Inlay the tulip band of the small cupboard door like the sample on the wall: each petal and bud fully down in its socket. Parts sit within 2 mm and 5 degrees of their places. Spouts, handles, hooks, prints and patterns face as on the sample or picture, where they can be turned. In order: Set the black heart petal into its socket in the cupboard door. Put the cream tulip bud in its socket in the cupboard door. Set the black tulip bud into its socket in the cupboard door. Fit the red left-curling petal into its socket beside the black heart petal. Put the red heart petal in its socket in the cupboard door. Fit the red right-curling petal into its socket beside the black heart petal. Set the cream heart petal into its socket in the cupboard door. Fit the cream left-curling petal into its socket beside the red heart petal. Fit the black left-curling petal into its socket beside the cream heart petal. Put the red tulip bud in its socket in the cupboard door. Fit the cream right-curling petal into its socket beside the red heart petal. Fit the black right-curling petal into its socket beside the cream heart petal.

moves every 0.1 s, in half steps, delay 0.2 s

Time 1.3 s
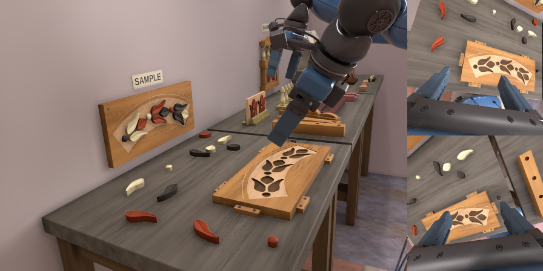C517 R560534499472596501571520568094e650506486 L537542394463581545552477583094e635508383

hold
B502503499
B507510496
B513520491
B520530486
B526538483
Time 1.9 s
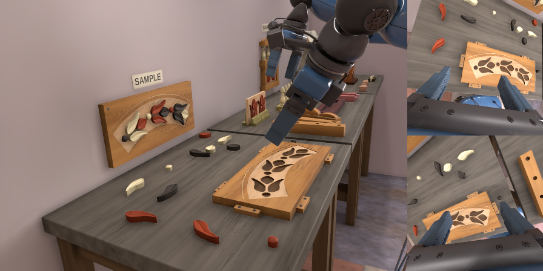C517 R558533498472596501571520567094e647506484 L533541394464581545553478582094e631508381

B531544481
B534549479
B536552476
B537552476
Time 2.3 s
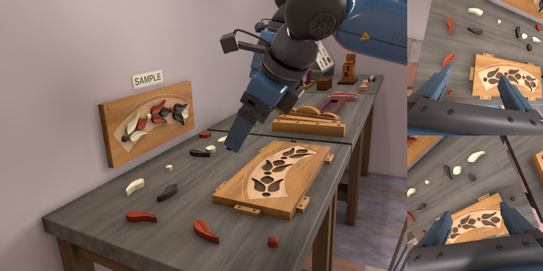C517 R542534491472596503575520563094e631506472 L512542388467581548557477579094e609508370

B536551476
B534548478
B531544480
B526538483
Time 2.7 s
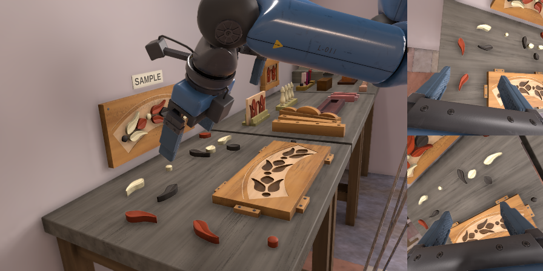C517 R524534485473596505580520557094e612506460 L486542384470581550563477574094e582508360

B520530486
B515521490
B508511495
hold
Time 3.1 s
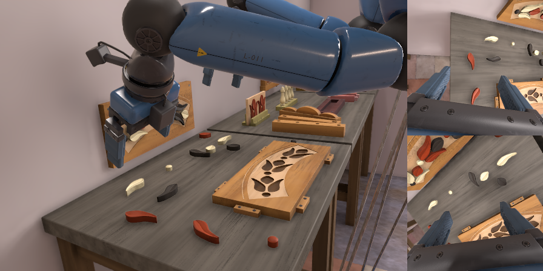C517 R512534481473596507582519554094e599506453 L470542382473581552566477571094e566508354

hold
hold
hold
hold
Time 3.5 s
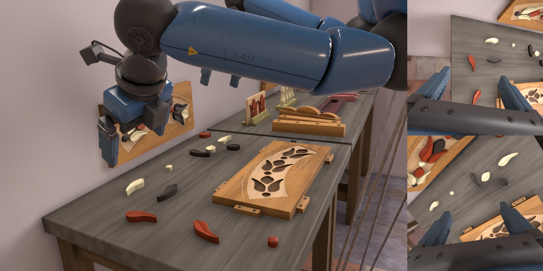C517 R513534482473596507582520553094e599506453 L470541383472581551566478571094e565508354

hold
hold
hold
hold
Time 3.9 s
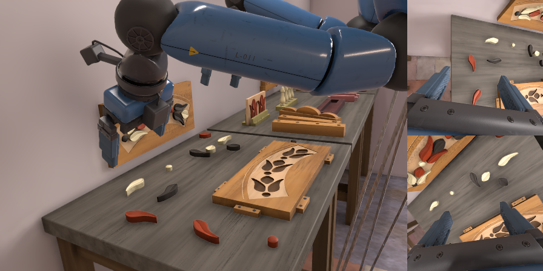C517 R512534481473596507582519553094e598506452 L469542383473581551566477571094e565508354

R507510511504510500465 L504506534498506500460
R511524523508522497500 L503514568496512500460
R511534529512530497500 L502520592496516500460
R512538533514534496500 L503524602496518500500
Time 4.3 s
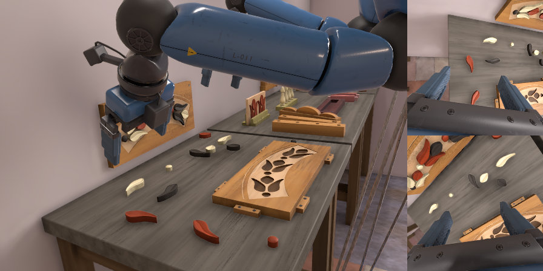C517 R513536484474596511586517547094e599506452 L470543390475582551570478569094e563508354

R514540537513536494500 L504524608496520502460
R516540536513536494500 L504522610496520504460
R518540534515536494500 L504522610497520506500
R518540534515534494500 L504522610497520506500
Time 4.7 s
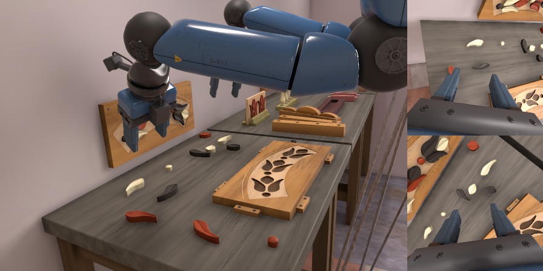C517 R516545491483595527597511524059e600506451 L471549413481584551579482559044e556508355

R518538534515534494500 L504522610495518507500
R516536532515534492500 L504524610495518509500
R516536532515534492500 L502524610497518508500
R517534530513532493500 L502522608497518508500
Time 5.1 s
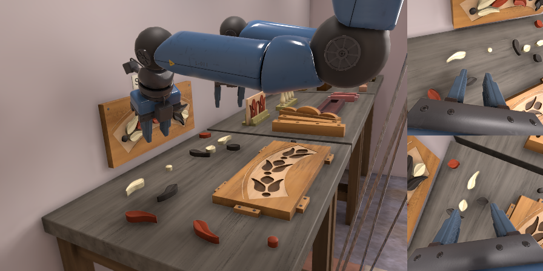C517 R520554499497591541600504499059e598506452 L471554438484585551587489547033e547506363

R515528525511526493500 L502522608497518510500
R510518517510520495500 L502522606497516512500
R505508508 L499516587497514510500
R502502502 L501510562499510506500
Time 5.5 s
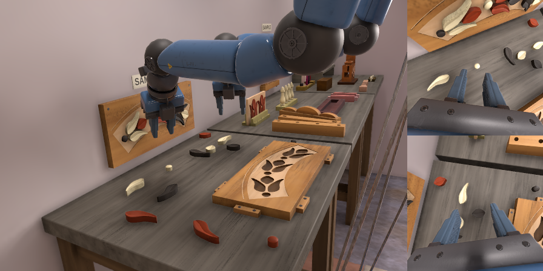C517 R523560505510587548598500478059e593504453 L471560461484585550593497535033e538502376

L501506532500506504500
hold
L500498500
hold
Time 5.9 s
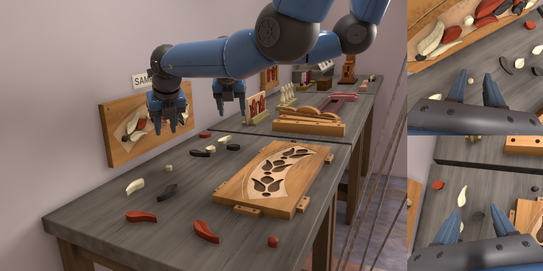C517 R523560505511587548597500478059e593504453 L472561470484585550595500530033e535499382

R500500500
R500508500e498508500 L498508500e500508500
R500524500e498524500 L500524500e500524500
R500540500e498536500 L500540500e500538500
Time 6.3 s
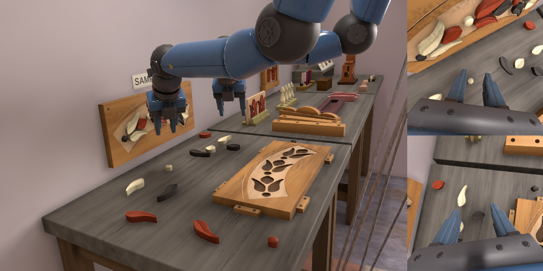C517 R523561505511587548597500478059e593505453 L471562470484585551595500531033e535500382

R500548500e498542500 L500550500e500540502
R500548500e498540500 L500550500e498540502
R500542500e498540500 L500542500e500540500
R500540500e498540500 L500538500e500540500
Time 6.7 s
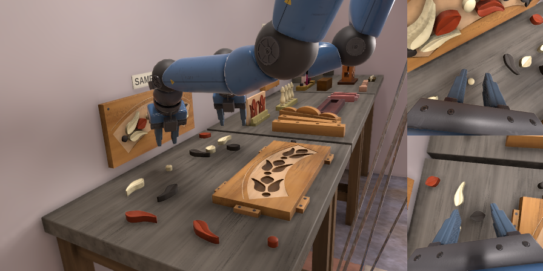C517 R523571505511587548597500478059e593513453 L472572470484585551595500531033e534508383

R502538500e498540500 L500536500e500540500
R502534500e500540500 L500536498e502540500
R502526500e500540500 L500526500e502542498
R500512500e498526500 L502512500e502528498
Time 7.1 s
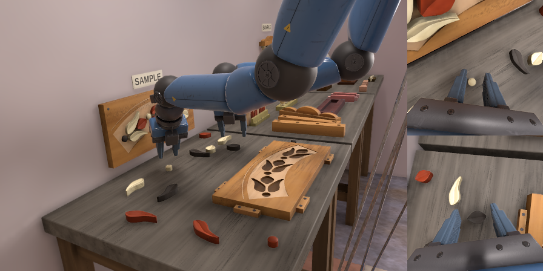C517 R523580505511587548597500478059e593522453 L471581470484585551595500531033e534517382

hold
hold
hold
hold
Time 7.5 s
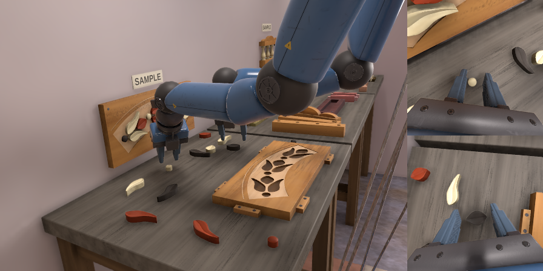C517 R523581505511587548597500478059e593525453 L472582470484585551595500531033e535520382

R498514498500502500500
R498526498
R498524498
R500516498
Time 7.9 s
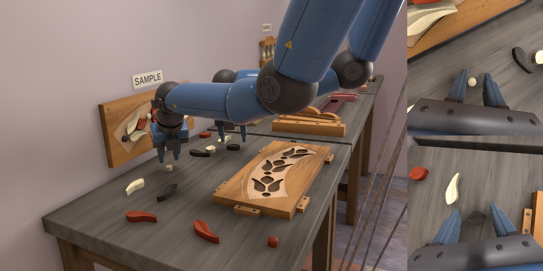C517 R523584505511587548597500477059e592525453 L472582470484585551595500531033e535520382

hold
hold
R500500500
hold
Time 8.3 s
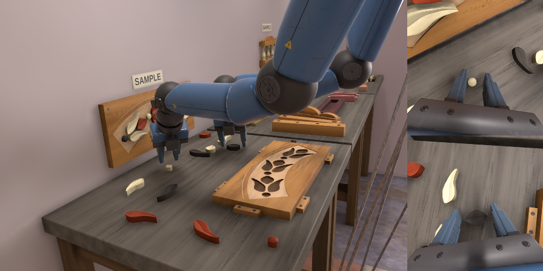C517 R523586504511587548597500477059e592525453 L472582470484585551595500531033e535520382

R500500500500500498460
R500500500500500498460
R500498500500500500460
hold
R500500500500500500460
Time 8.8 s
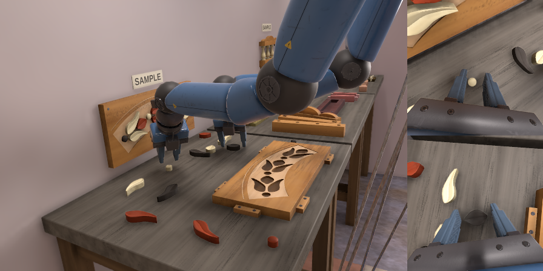C517 R522586505512587548597500477050e591525453 L472582470484585551595500531033e535520382

R500500500500500500490
R500500500500500500490
R500500500500500500490
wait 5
R502486500
R502470498500498500500
R507462487498490500500
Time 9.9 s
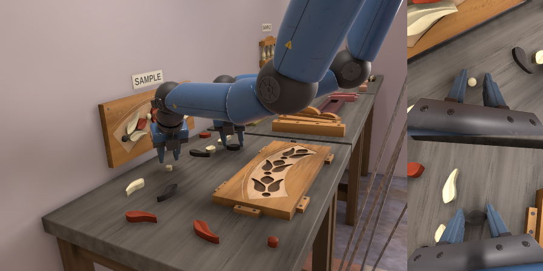C517 R522586504512587548597500477043e592525453 L472582470484585551595500531033e535520382

R515462472498480498500
R524472459496470498500
R527482451496464498500
R527492449496462498500
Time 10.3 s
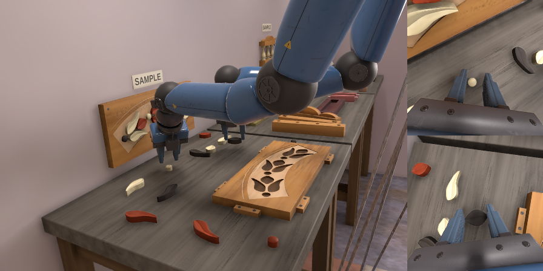C517 R525578500507588548599499488043e600527450 L472582470484585551595500531033e535520382

R527498449498462498500
R527500449498462498500
R527500449498462498500
R525500449498462500500
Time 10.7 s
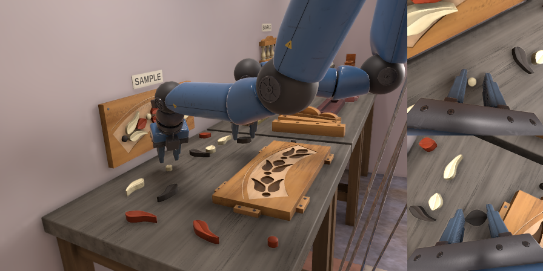C517 R531577489494589546599498517043e614529446 L472582470484585551595500531033e535520382

R526502447498462500500
R526500447500462502500
R526500447500462502500
R527500449500460502500
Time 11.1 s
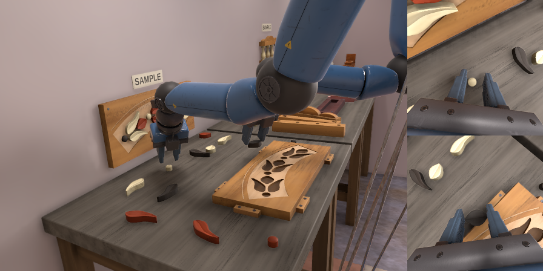C517 R536577478482589541590498544043e628528445 L472582470484585551595500531033e535520382

R525502449502462504500
R523502453500466504500
R521504457500468504500
R518504464500474502500
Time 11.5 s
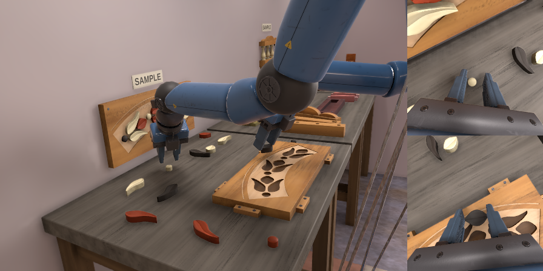C517 R542577466469588535573499568043e642526446 L472582470484585551595500531033e535520382

R513504470500480502500
R510506479500484502500
R508508485500488502500
hold
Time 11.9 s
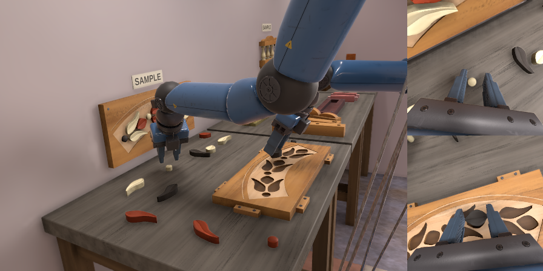C517 R546578459461587529559500580043e649523448 L472582470484585551595500531033e535520382

R502502498
hold
hold
R500506500 L496510498
R500514500 L496520498
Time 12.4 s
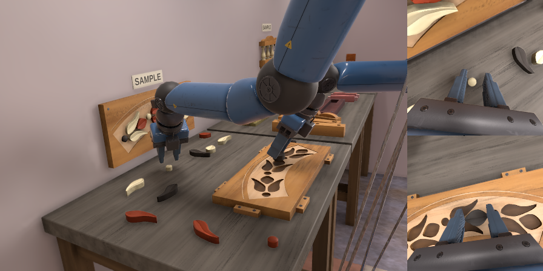C517 R547579458459587528556500583043e650523449 L472582470484585551595500531033e535520382

R500514500502500500500 L498522498
R500512500 L498516498
R500514500 L500508500
R500516502
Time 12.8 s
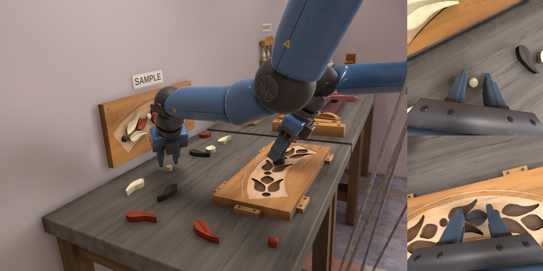C517 R547581458459587528557499583043e650523449 L471586470484585551595500530033e534520383

R498516502
R498516502
R498512502
R500506500
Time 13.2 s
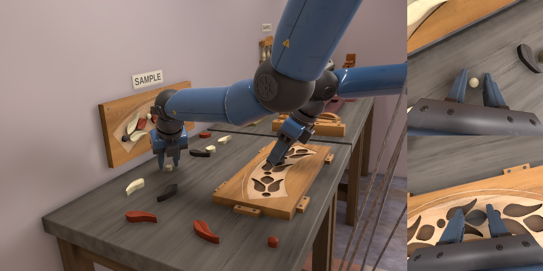C517 R547583458459587528556500583043e649523449 L471586470484585551595500531033e534520383

hold
hold
hold
R500504500500500500510 L500500498500500500467
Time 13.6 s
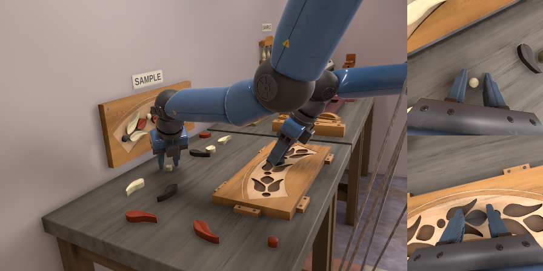C517 R547583458459587529557499582043e650523449 L471587470484585551595500531033e534520383

R500504500500500498508
L498500500
hold
hold
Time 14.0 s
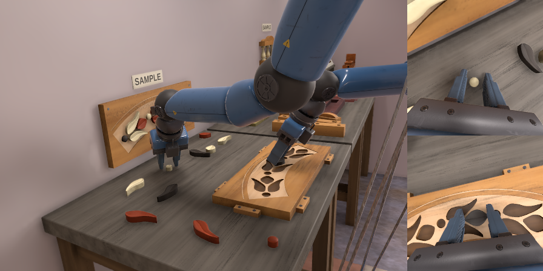C517 R547583458459587529557499582043e649523449 L471587470484585551595500531032e534520383

R500500500
hold
hold
R500482500 L500484500
R503464506 L504470500
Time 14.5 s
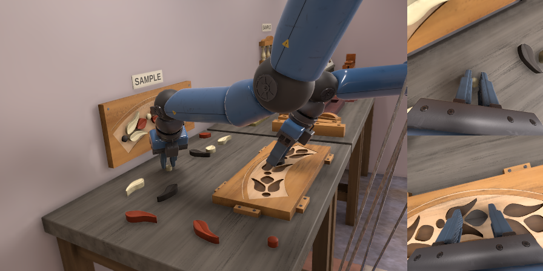C517 R547584458460587529557499582051e649523449 L471587470484585551595500531017e534520383

R513466529498510500500 L523458491498508500500
R528476555498522500500 L548456481498516502500
R541486578500532498500 L577468469498526502500
R548494591500538498500 L600484461498534502500
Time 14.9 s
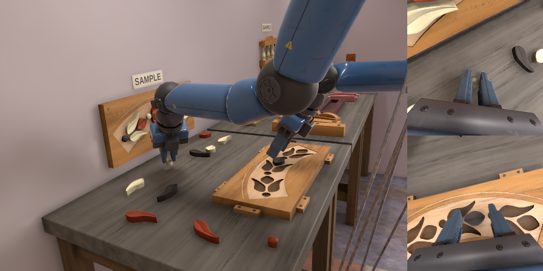C517 R548578462461587530561500579051e652522445 L474580469485585551596501527017e538522379

R551498597500538498500 L608494458498538502500
R551500597500538496500 L610500458498540500500
R551500599500540496500 L610502458500540498500
R549502597498540498500 L610502458500540498500
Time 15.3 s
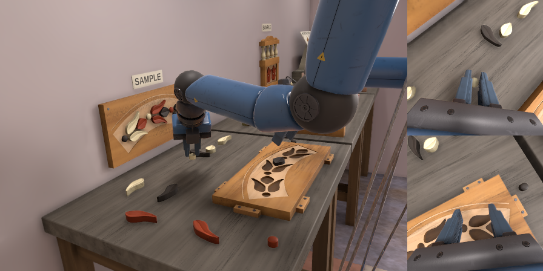C517 R559576482472588538580500560051e650522433 L495576460496586552600503502017e550527367

R544510588500536500500 L610502458500540498500
R538518574500530500500 L610502458500540498500
R528526551500520500500 L604504458502538496500
R515528531500512500500 L592506462502534496500
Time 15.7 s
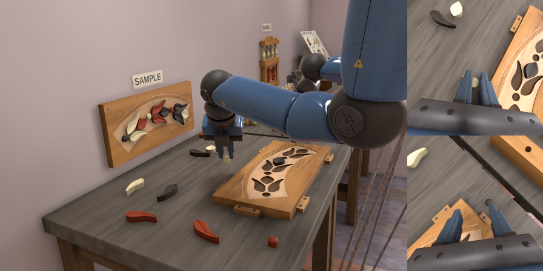C517 R568578502484589543593500536051e640524427 L519576451512586550596503473017e560529355

R507518513 L571510470500528496500
R502506504 L548514479500520496500
L525510489
hold
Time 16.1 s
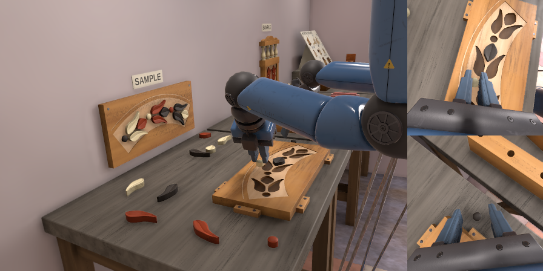C517 R572583507487589543596500529051e637525427 L537578444525585546587501451017e564529348

hold
hold
hold
R500510500500502500500 L500508500
R498518502 L500514500
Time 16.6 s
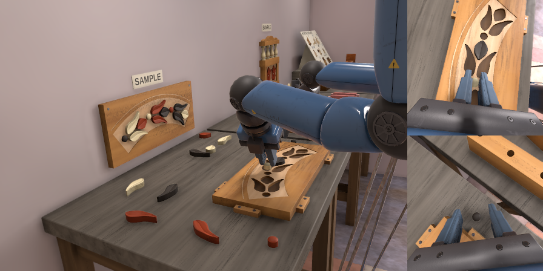C517 R572583507487589543596500529051e637525427 L539579443527585546586500450017e565529348

R498518502 L500514500
R500516500 L500514500
L500514500
L500514502
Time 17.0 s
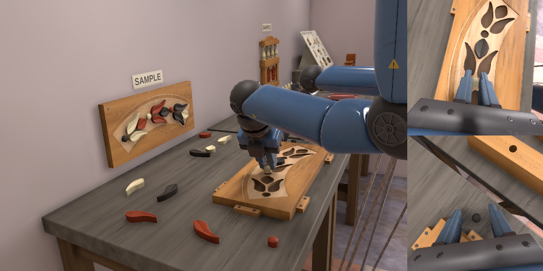C517 R571587508487589544596500528051e637525427 L539582443527585546586500450017e565529348

L500520502
L500526504498500500500
L500512504
L500506502
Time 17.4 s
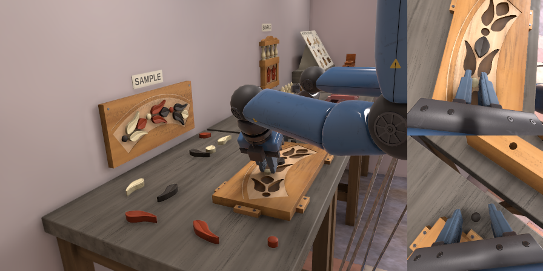C517 R572587507487589544596500528051e637525427 L539583443527585546586500450017e564529348

hold
L500504502
hold
hold
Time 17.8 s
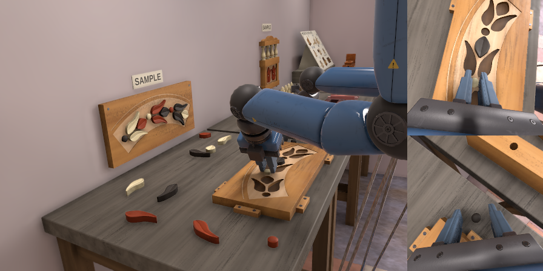C517 R572587508487589544596500528051e637525427 L539583443527585546586500449017e565529348

R500500502500500500460 L500504502500500500523
R498500502500500500460
R498500500500500500460
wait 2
R500500500500500500464
hold
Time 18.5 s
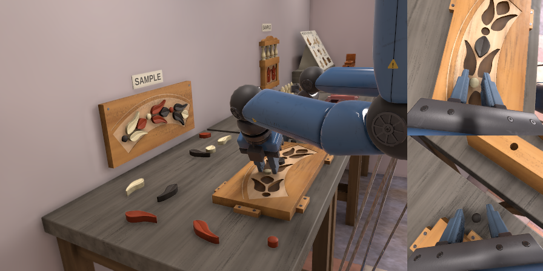C517 R571587508487589544596500528029e637525427 L539584443527585545586500449040e564529348

hold
hold
hold
hold
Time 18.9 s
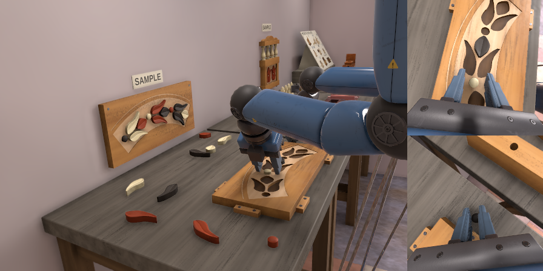C517 R571587508487589544596500528017e637525427 L539584443527585545586500449040e564529348

hold
R500486502 L500482500
R500470498500498500500 L496466498
R489458477500492500500 L482468480494492503500
R479456454500482500500 L465478460487482506500
R466468427500472500500 L453486441483474506500
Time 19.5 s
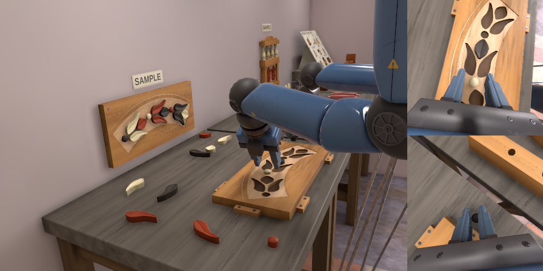C517 R570581506486589543595500531017e638525427 L537579441525586545587500452040e565529347

R456484410498466500500 L444494432481470506500
R453494403498462502500 L440500428479468506500
R453500401498460502500 L438502426477468507500
R453502401496460502500 L436502427477468507500
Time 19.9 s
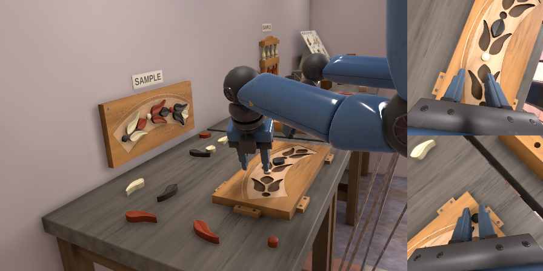C517 R562576488476589539585500553017e648522431 L526577427512592536596498472040e569528344

R453502401496460502500 L438502426479468506500
R453502401496460502500 L440502426478468504500
R453502399496460502500 L439502424478468502500
R453500399496460502500 L439502424478468500500
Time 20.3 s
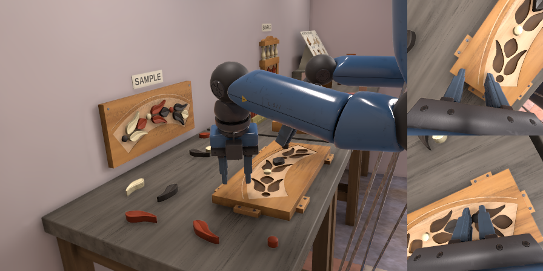C517 R552576466465589529566502575017e652522443 L513577411502597522600499496040e571528345

R453500399496462500500 L442506426478468500500
R452502397498462500500 L446512431480470498500
R452502397500460500500 L453518441482474498500
R454500396500460500500 L465526456486480498500
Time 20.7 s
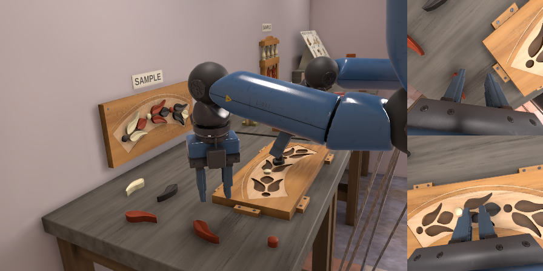C517 R542577444457589516541503591017e645524452 L500578395499600507598500519040e569529349

R455500398500462498500 L479530472492488499500
R460502406502466498500 L491520487
R465506419504470500500
R473510441502476502500 L500500500498500500500
